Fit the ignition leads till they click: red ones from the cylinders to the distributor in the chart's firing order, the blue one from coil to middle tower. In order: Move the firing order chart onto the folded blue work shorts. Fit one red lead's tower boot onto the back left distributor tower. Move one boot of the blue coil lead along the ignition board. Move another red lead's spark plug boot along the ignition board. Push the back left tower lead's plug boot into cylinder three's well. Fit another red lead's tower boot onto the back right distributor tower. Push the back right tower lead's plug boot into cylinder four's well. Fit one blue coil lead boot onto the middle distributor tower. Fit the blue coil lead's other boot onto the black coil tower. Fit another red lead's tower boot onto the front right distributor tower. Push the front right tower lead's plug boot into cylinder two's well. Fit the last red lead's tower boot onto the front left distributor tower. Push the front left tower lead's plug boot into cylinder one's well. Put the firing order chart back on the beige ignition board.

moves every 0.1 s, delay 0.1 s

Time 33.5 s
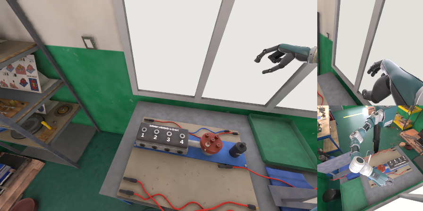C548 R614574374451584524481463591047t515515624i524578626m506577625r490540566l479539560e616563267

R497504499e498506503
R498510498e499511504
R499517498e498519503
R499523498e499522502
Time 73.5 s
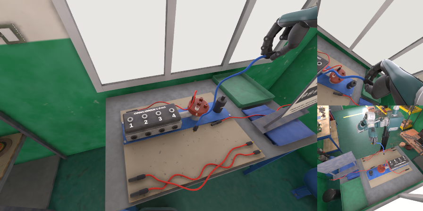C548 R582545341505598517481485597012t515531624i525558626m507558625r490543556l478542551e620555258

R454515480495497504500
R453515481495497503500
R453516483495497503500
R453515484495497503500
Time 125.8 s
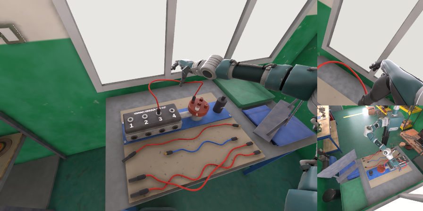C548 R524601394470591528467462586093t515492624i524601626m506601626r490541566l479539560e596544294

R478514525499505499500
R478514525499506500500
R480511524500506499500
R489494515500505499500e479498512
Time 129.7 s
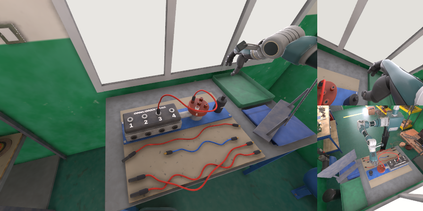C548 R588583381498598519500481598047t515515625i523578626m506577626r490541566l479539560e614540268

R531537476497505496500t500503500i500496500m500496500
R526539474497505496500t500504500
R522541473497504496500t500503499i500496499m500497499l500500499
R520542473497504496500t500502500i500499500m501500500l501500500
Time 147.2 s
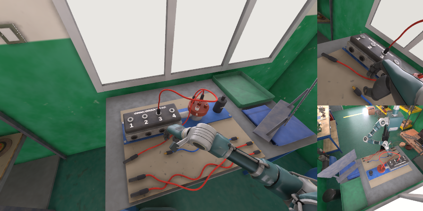C548 R513644319483598493452498588031t515524624i523570626m506570625r490540566l479539559e603608257

R496500500 B499497500
R495500501 B499496499
R492499500 B499494499
R491499500 B498492499
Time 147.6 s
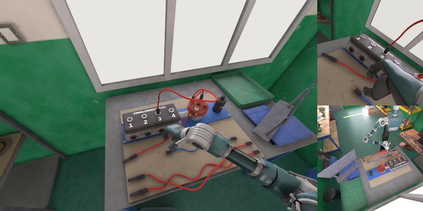C548 R512645319483598493452498588031t515524624i523570626m506570625r490540566l479539559e602609257

R490500502500499500500 B498491499
R489500502 B498490499
R487500501 B498489499
R485499502 B497488498
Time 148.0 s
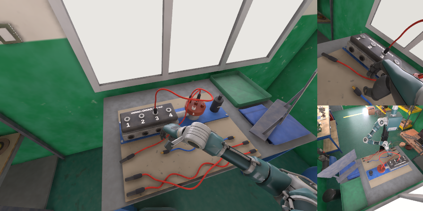C548 R507645320483598493451498587031t515524624i523570626m506570625r490540566l479539559e598612261

R484499502e490505511 B497487498
R484500502 B496486498
R483500502 B496485498
R482499502500499500500 B496485498
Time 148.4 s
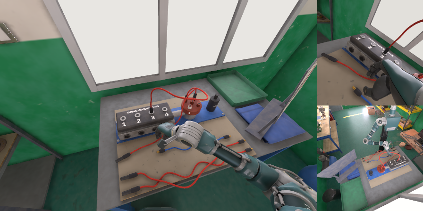C548 R502644321483598493451498587031t515524624i523570626m506570625r490540566l479539559e594614264

R482499503 B497484498
R481500504 B497484498
R481500503 B496483498
R481500502 B496483498
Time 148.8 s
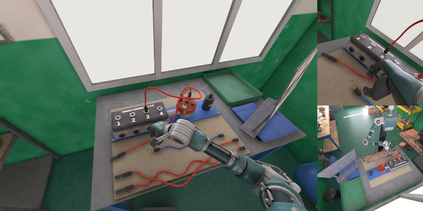C548 R494644323483598492451498587031t515524624i523570626m506570625r490540566l479539559e586618269

R480499502 B496483498
R480499502500499500500 B496483497
R481500503 B496483498
R482500503 B496484498
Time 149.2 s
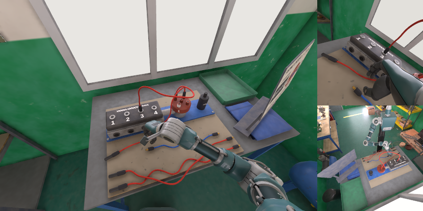C548 R487644324483598492450498587031t515524624i523570626m506570625r490540566l479539559e580620272

R482499502 B496484498
R482499502 B497485498
R483500502 B497485498
R484500502500499500500 B497486498
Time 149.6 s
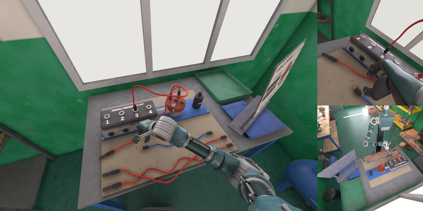C548 R480644325483598492450498586031t515524624i523570626m506570625r490540566l479539559e573621276

R484499501 B497487498
R486499501 B497488498
R487500501 B497489499
R489500501 B498491499
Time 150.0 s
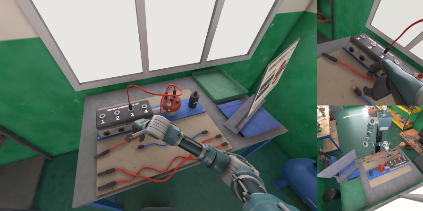C548 R473644326483598492449499586031t515524624i523570626m506570625r490540566l479539559e567622278

R491500501 B498492499
R491500501 B498493499
R493500500 B499494499
R495500499 B499496499
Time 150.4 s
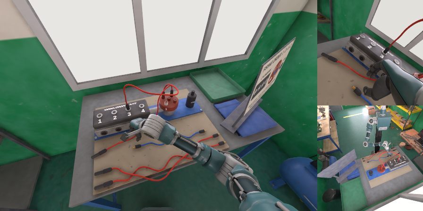C548 R470644327483598492449499586031t515524624i523570626m506570625r490540566l479539559e564623280

R496500500 B500497499
hold
hold
hold
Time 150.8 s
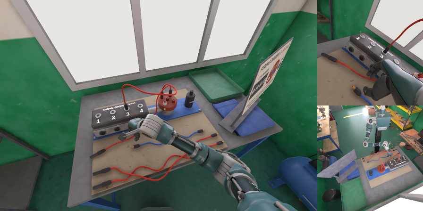C548 R468644328483598492449499586031t515524624i523570626m506570625r490540566l479539559e562623280

hold
R490499496
R478499494500501500500
R465499491
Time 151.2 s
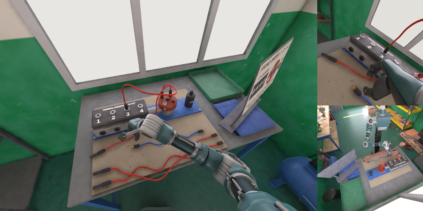C548 R467644327483598492449499586031t515524624i523570626m506570625r490540566l479539559e561623280

R456499488500501500500
R451498486500502500500
R450498486
R450498487501502500500e457496505
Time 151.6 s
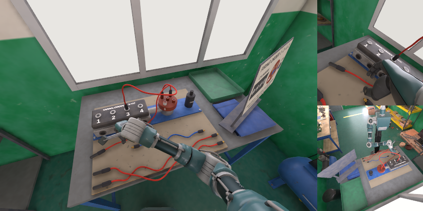C548 R450644323483598492451499587031t515524624i523570626m506570625r490540566l479539559e546625282

R450499486e462487513
R454504487500502501500e469482518
R461513490e475482517
R474522493e485485514
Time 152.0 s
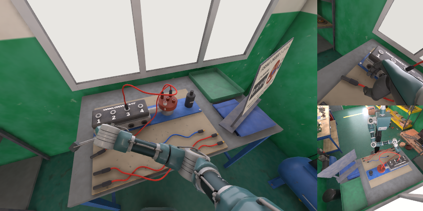C548 R430644318483598492453499588031t515524624i523570626m506570625r490540566l479539559e530621287

R485527495500501501500e494487512
R494526498e500490510
R499520499500501500500e502492508
R501511499e502495505
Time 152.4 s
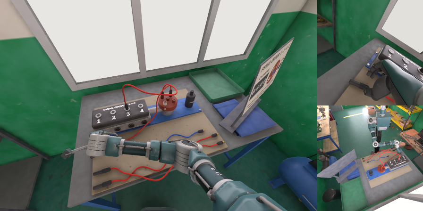C548 R422654316482598493454498589031t515524624i523570626m506570625r490540566l479539559e526615292

hold
hold
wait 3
R501500500
hold
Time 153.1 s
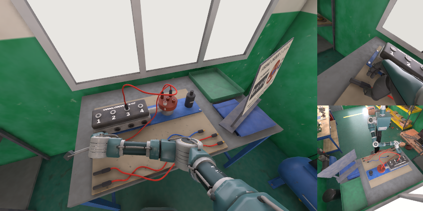C548 R423657316482598493455499589031t515524624i523570626m506570625r490540566l479539559e526614293

hold
hold
R501503498501497499500
R501507497502495498500
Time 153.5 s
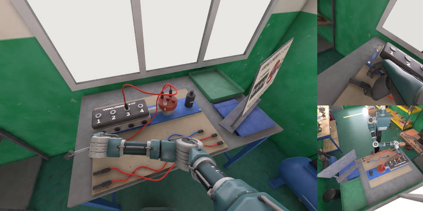C548 R423657316482598493455499589031t515524624i523570626m506570625r490540566l479539559e527614293

R502510497502494497500
R501512498501495498500
R501514499
R501514499
